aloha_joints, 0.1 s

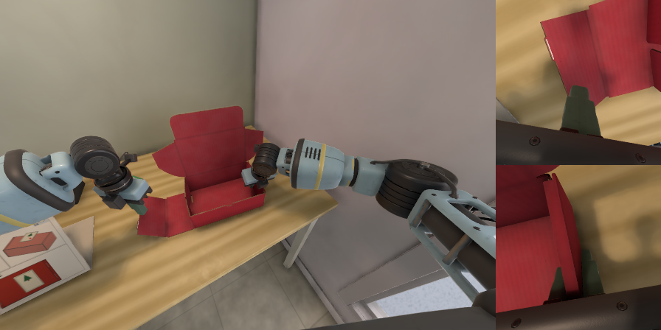R joints 102 23 -90 84 60 -67 52, 613 -72 23, 37 12 -92, 27 -96 -2, 10. L joints 97 53 -72 107 79 -94 37, 491 278 89, 2 -1 -100, -25 -97 0, 0. Torso joints 406. Base. Camera 193 -8 518, 73 -7 -68, -10 -100 0
[1.696, 0.930, -1.258, 1.875, 1.376, -1.645, 0.654, 0.00, 1.785, 0.396, -1.578, 1.469, 1.052, -1.172, 0.900, 0.09, 0.406, 0.000, 0.000, 0.000]

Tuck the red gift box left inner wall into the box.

[1.662, 0.991, -1.228, 1.839, 1.378, -1.638, 0.864, 0.00, 1.760, 0.390, -1.588, 1.444, 1.026, -1.131, 0.900, 0.08, 0.406, 0.000, 0.000, 0.000]
